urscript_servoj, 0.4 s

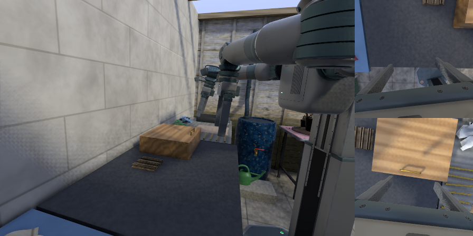R joints 85 55 -89 132 -108 90 -87, 510 -261 235, 23 -5 -97, -26 -97 -1, 125. L joints 86 48 -85 130 -94 91 -103, 480 200 257, 7 -2 -100, -10 -100 2, 128. Torso joints 800. Base. Camera 619 841 409, 3 -98 -19, -100 -4 4
servoj([1.4834, 0.9543, -1.5532, 2.3107, -1.8832, 1.5640, -1.5224]) # right
rq_move(6) # right
servoj([1.5080, 0.8334, -1.4875, 2.2725, -1.6446, 1.5950, -1.8030]) # left
rq_move(1) # left
set_torso([0.800])
set_base([0.000, 0.000, 0.0000])

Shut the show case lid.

servoj([1.5411, 0.9659, -1.5384, 2.3011, -1.7608, 1.5868, -1.5487]) # right
set_base([0.000, 0.000, -0.0002])
